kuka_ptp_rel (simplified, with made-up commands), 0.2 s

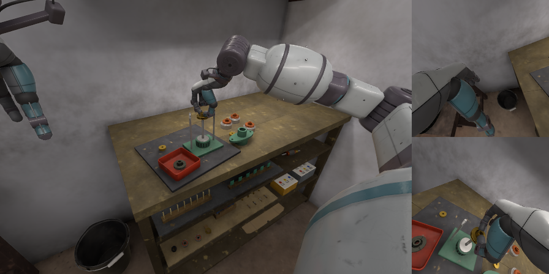R joints -5 84 57 118 69 -76 41, 626 -558 159, 2 0 -100, 96 -28 2, 3, tips 23 39 133, 29 69 135, 9 56 78. L joints 141 20 -80 103 70 -96 81, 721 -109 283, 0 0 -100, -100 0 0, 119, tips 22 14 152, 30 -130 154, 6 -130 154. Torso joints 278. Camera 233 -71 449, 52 -67 -53, -79 -61 0

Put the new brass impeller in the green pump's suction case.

R: PTP_REL {A1 -0.11, A2 -0.05, A3 -0.24, A4 -0.13, A5 -0.18, A6 0.35, A7 -0.06}
R: GRIP(0.0)
